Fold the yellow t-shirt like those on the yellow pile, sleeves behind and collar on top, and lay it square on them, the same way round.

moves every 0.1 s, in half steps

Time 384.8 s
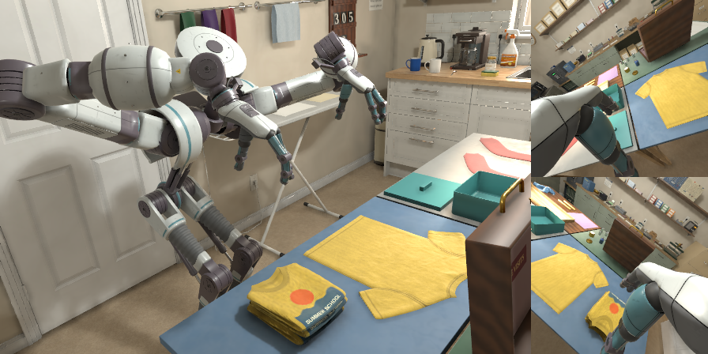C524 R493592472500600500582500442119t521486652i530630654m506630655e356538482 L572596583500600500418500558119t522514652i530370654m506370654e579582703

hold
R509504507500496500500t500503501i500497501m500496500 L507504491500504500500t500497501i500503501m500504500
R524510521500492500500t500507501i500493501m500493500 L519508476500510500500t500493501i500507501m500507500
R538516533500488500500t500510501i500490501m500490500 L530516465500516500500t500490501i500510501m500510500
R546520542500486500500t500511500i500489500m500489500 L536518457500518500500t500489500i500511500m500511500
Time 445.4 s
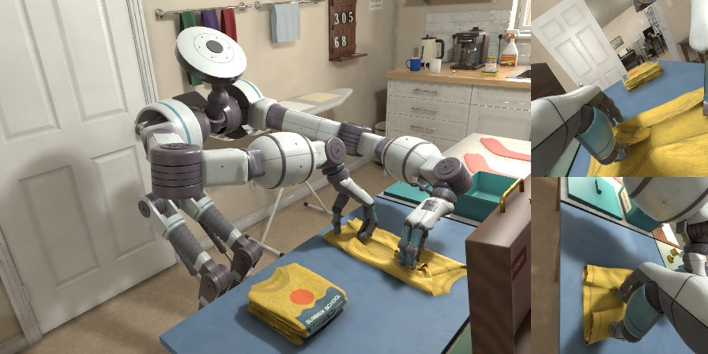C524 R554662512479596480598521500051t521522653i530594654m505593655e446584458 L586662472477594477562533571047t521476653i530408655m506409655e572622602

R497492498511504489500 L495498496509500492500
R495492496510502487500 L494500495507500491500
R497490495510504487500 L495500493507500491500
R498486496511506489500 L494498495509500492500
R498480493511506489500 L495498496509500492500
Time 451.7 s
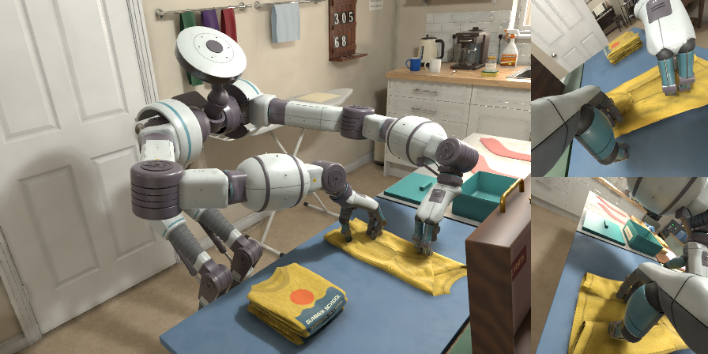C524 R561666512501600500596499528051t521522653i530594654m505593655e434593454 L603663492505600505566493575047t521476653i530408655m506409655e577608608

R500506500
hold
R500504500
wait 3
Rm501501499
B499500500
Ri499500501 B498500500
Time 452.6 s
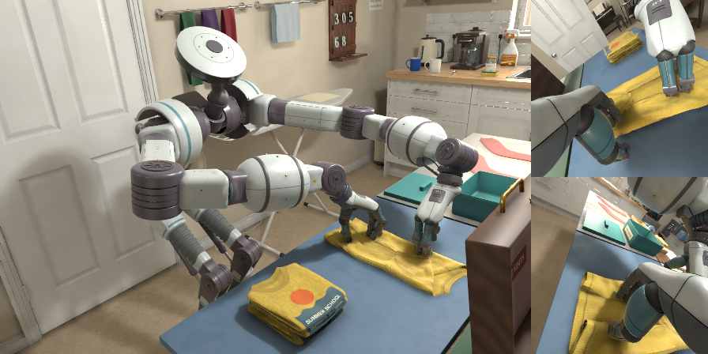C524 R561666512500600500596500528051t521522653i530594654m506594654e434594454 L603663492505600505566493575047t521476653i530408655m506409655e577608608

Rm500501500 B496500500
Rm500500501 B495501500
Rt501500500 B494501500
B493501500
B492501500
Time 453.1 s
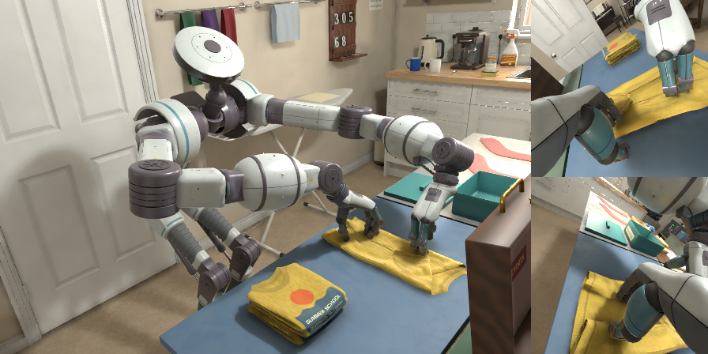C524 R559666514501600500596499528051t521523653i529594655m506594655e433594456 L601663494505600505566493575047t521476653i530408655m506409655e575608609

Ri501500499m499499500 B491501500
B490501500
B490501500
B490501500
Rt501499501 B489501500
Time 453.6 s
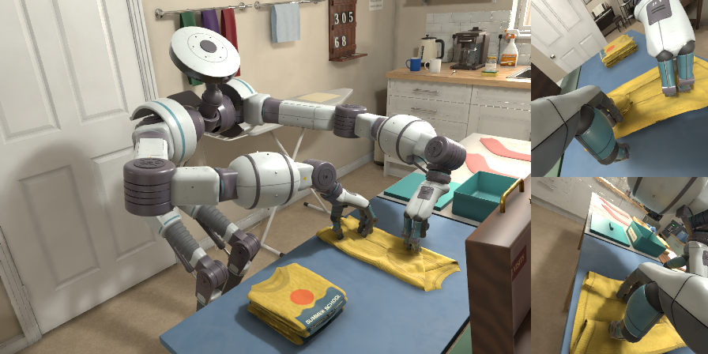C524 R555666517501600500596499528051t521523653i530594654m505594655e429594459 L597663497505600505566493575047t521476653i530408655m506409655e571608613

B489501500
R499502502 B489501500
Rm501500500 B489501500
B489501500
B489501500
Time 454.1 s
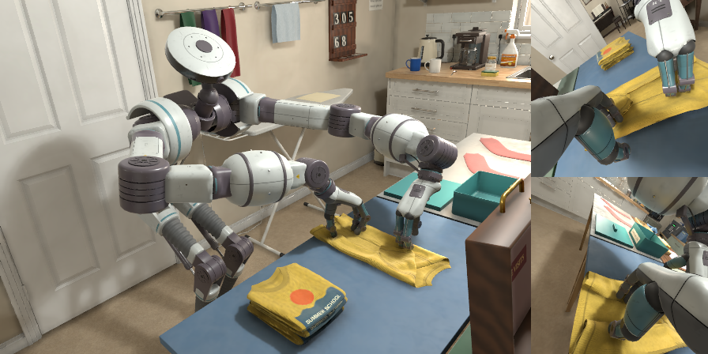C524 R551666521500600500596500528051t521522654i530594654m506594655e425594463 L593663501505600505566493575047t521476653i530408655m506409655e567608616

Rt502499500 B490501500
B491501500
Ri500499501 B492501500
B492501500
Rt501499499 B493501500
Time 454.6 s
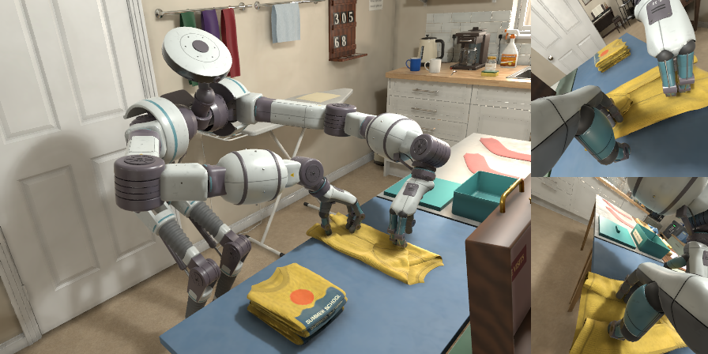C524 R548666524500600500596499528051t522522654i530594655m506594655e421594466 L590663504505600505566493575047t521476653i530408655m506409655e563608619

Rm500501500 B494500500
L500500500 B496500500
Ri500500499 B497500500
Rt500500501
hold
Rt499500501
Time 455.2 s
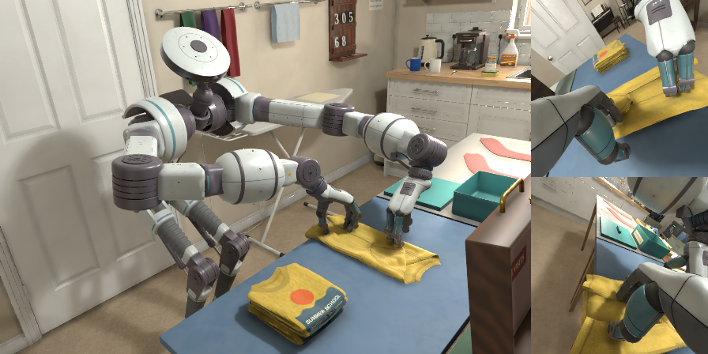C524 R546666525501600500596499528052t522522653i530593654m506594655e419594467 L588663505505600505566493575047t521476653i530408655m506409655e562608621

Rm499499500
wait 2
R500500500
Rt499500499
R500498500t500503500i500499501m501498500 L500498500500498500500t500498500i500503500m500502500
R501486498500506500500t500501500m501500500 L500492500499492502500t500495500
R501472496503512500500t501512498i500493499m501496499 L501484498499486502500t500498500i500502500
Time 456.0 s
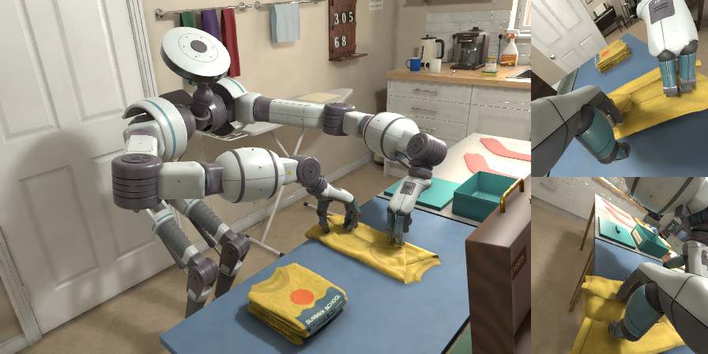C524 R546665525500600501597500525049t522524653i530593655m506593654e419593467 L588662504504600504563494577042t522473653i530411655m506410655e562607622

R505462491503516500500t502523495i500485497m500492498 L504480498499482502500
R507460485503516500500t502528493i500482496m500490498 L504478495499478504500
R510460477503518500500t501518496i500488498m500492499e491490498 L505478494499476504500
R511462473503518500500t498484504i500510502m500504502e493488499 L509480492498476503500
R508476481501512498500i500514503m500506502e497494500 L505486494499484502500
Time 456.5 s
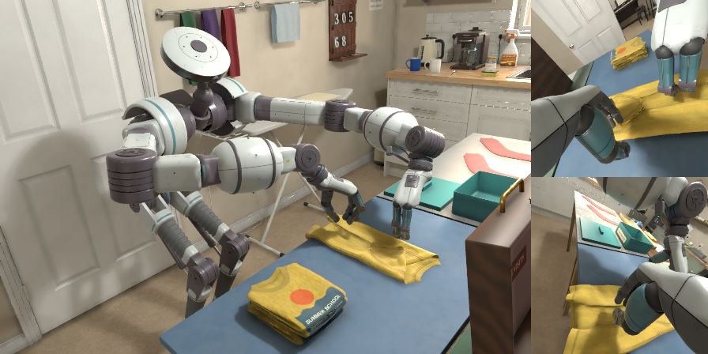C524 R548655520501600503599499510023t522540651i530582653m506586654e418589467 L589657503500600504547496588042t522473653i530411655m506411655e564605625

Re502492501
Rt500492501 L500502500
hold
hold
hold
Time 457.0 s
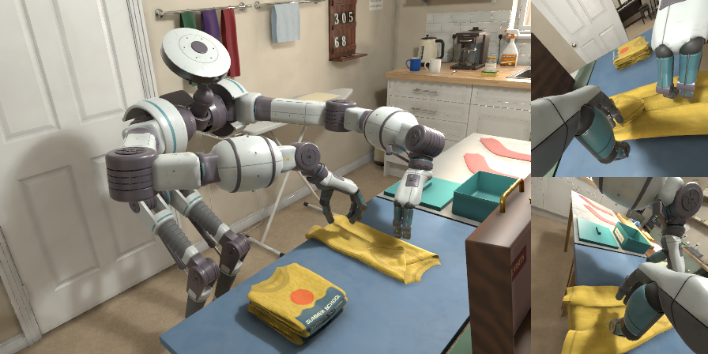C524 R548654520502600503600498510042t521527653i530589655m506589654e417588467 L589657503500600504546496588042t522473653i530411655m506411655e564605626

hold
R501500496 L501500498500498500500
R508496481500506500500 L506498492500492500500
R515490458503512500500 L510494485499486502500
R522488443503514500500 L513492480498482503500
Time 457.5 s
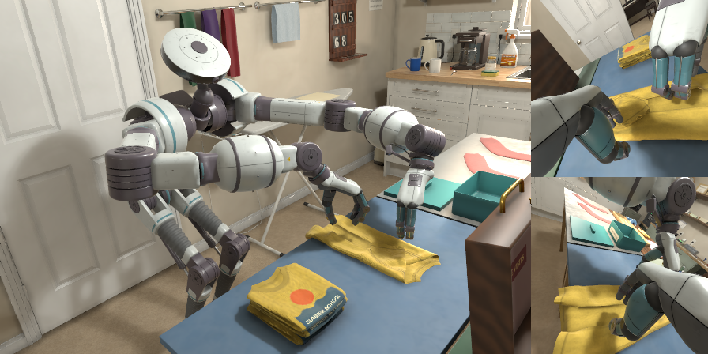C524 R550653515502600504600498504042t521527653i530589655m506589654e417588467 L591656501499600504540497591042t522473653i530411655m506411655e564605625

R525488433503516500500e500500500 L516494477499480504500
R529488428503518500500e504502501 L515494474500478503500
R531490425503520500500e504500501 L517494472499476502500
R532490424503520500500e509500502 L517494472498474503500
R534492425501522498500e513502503 L518498474498472503500
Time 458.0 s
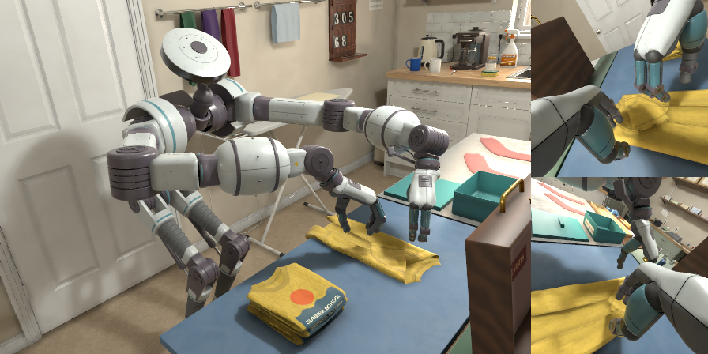C524 R558650496502600507599498488042t521527653i530589655m506589654e418588468 L595655494495600503520498598042t522473653i530411655m506411655e562604621

R536494426501522498500e518504504 L518498474498472503500
R536498429502522497500 L515496474498470503500
R535504433504522498500 L513502477498470503500
R536506439503524500500 L513502477498470503500
R535510446503524500500 L511506480498472503500
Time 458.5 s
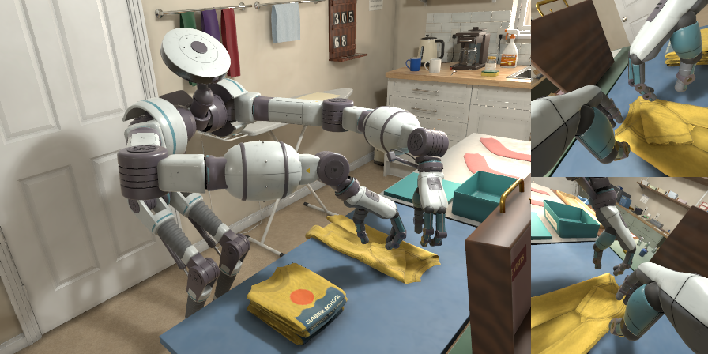C524 R567651479505599510595499468042t521527653i530589655m506589654e424588469 L598655488490600500494499600042t522473653i530411655m506411655e561602618

R533514452501522498500 L509506482498472503500e500490500
R531518458501522498500 L507510485498472503500
R530518465501522498500 L506510487498472503500
R528520474503522500500e531512509 L503514490498474503500
R526522477501520498500 L503512492498474503500
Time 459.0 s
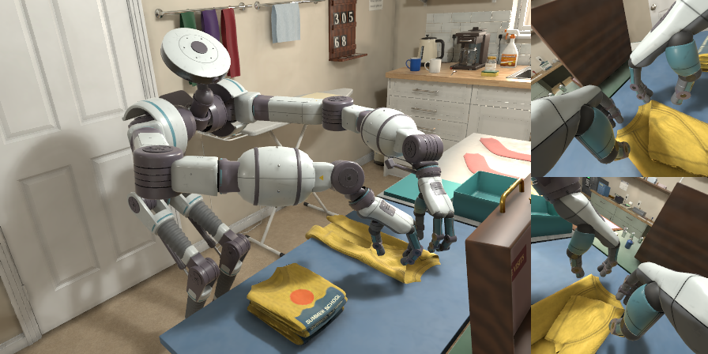C524 R575655469507599512587500450042t521527653i530589655m506589654e432590471 L600657484488599496470500595042t522473653i530411655m506411655e561601618

R524524483501518498500 L502512494499476502500
R521522486501518498500 L499512494499478502500
R518520494503516500500 L498510496499480502500
R514518496501514498500 L500510497499482502500
R507510498500508500500 L501506498499490502500
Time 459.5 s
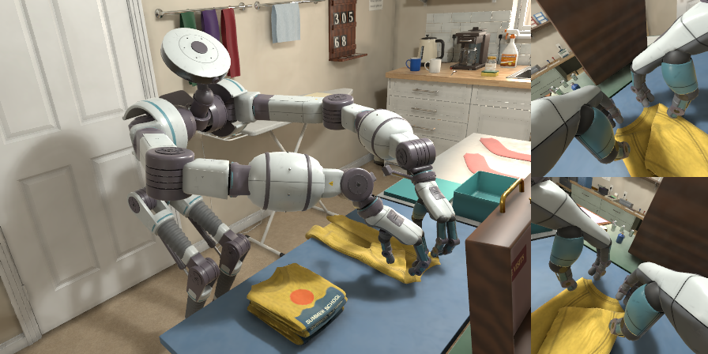C524 R579660467510599513579500439042t521527653i530589655m506589654e438592473 L600660483487599493453500588042t522473653i530411655m506411655e562600619

L500502500
R500500500
hold
hold
R500504500 L500506500
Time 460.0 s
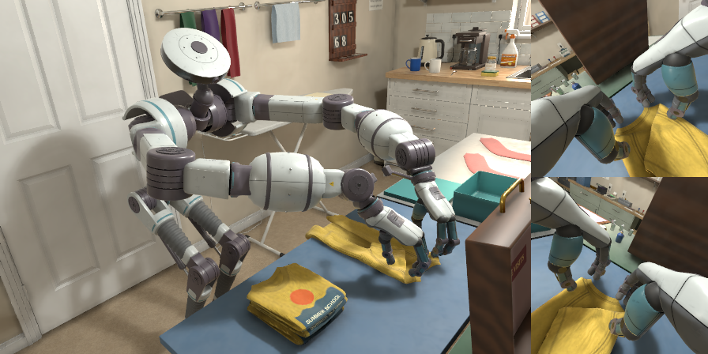C524 R579660467510599512579500439042t521527653i530589655m506589654e438592473 L600660483486599493453500588042t522473653i530411655m506411655e562600619

R499510502 L499512502e500498503
R500516503 L499518502
R499518504 L499516502
R500516503 L499518502
R499514502 L499514502
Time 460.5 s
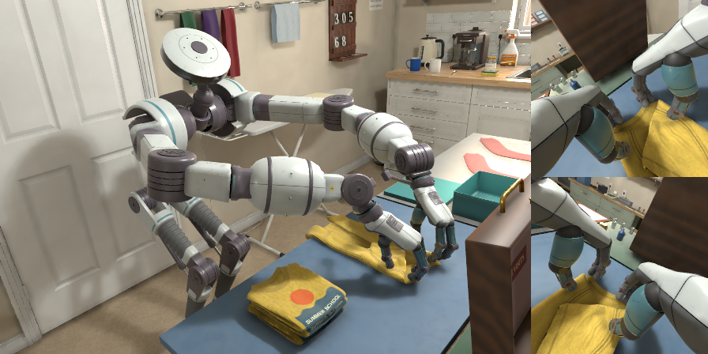C524 R579664467509599512579500439042t521527653i530589655m506589654e438593473 L599665483486599493453500588042t522473653i530411655m506411655e562601620

R499508502 L499508502
hold
R500500500
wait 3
R500504500 L500504500
R502506501 L498506499
